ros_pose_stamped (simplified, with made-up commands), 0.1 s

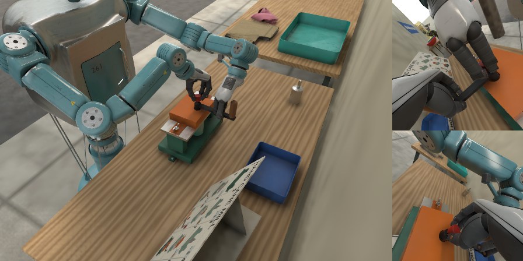R 482 79 205, 0 0 -100, 50 87 0, 14, tips 15 30 124, 24 59 126, 6 59 125. L 576 79 171, -3 0 -100, 1 100 0, 12, tips 16 -35 123, 21 -62 125, 5 -62 124. Base. Camera 852 -625 797, -34 64 -69, 88 48 1
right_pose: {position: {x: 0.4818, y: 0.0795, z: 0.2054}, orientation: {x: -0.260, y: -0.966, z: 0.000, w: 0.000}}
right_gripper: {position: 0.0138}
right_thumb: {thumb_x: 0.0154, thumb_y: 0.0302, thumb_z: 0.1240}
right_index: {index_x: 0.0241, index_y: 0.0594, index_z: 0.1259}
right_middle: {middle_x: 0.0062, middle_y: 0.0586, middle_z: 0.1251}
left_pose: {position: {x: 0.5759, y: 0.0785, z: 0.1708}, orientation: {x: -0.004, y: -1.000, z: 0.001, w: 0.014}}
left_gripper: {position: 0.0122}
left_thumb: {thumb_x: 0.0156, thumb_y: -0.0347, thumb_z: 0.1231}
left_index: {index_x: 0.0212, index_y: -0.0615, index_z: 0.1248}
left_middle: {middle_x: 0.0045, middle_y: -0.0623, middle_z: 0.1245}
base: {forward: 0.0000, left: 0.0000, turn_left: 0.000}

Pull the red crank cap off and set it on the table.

right_pose: {position: {x: 0.4818, y: 0.0795, z: 0.2134}, orientation: {x: -0.260, y: -0.966, z: 0.001, w: 0.000}}
right_gripper: {position: 0.0000}
right_thumb: {thumb_x: 0.0187, thumb_y: 0.0568, thumb_z: 0.1143}
right_index: {index_x: 0.0209, index_y: 0.0433, index_z: 0.1192}
right_middle: {middle_x: 0.0056, middle_y: 0.0466, middle_z: 0.1192}
left_pose: {position: {x: 0.5758, y: 0.0784, z: 0.1711}, orientation: {x: -0.004, y: -1.000, z: 0.001, w: 0.014}}
left_gripper: {position: 0.0000}
left_thumb: {thumb_x: 0.0185, thumb_y: -0.0593, thumb_z: 0.1125}
left_index: {index_x: 0.0201, index_y: -0.0440, index_z: 0.1178}
left_middle: {middle_x: 0.0041, middle_y: -0.0542, middle_z: 0.1210}
base: {forward: 0.0001, left: 0.0000, turn_left: 0.000}
